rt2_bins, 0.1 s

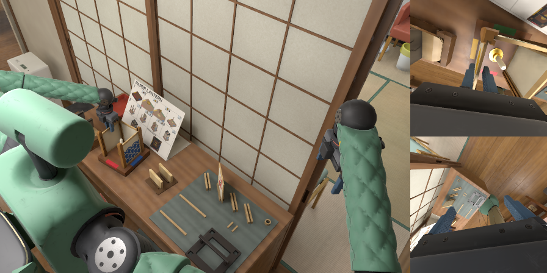R 618 -479 681, 0 0 -100, -67 -75 0, 110. L 528 574 187, -3 0 -100, 17 -99 -1, 19. Camera -52 -600 1392, 53 46 -71, 69 -73 4

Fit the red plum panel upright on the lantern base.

0 128 128 128 128 128 128 0 129 125 135 128 128 124 204
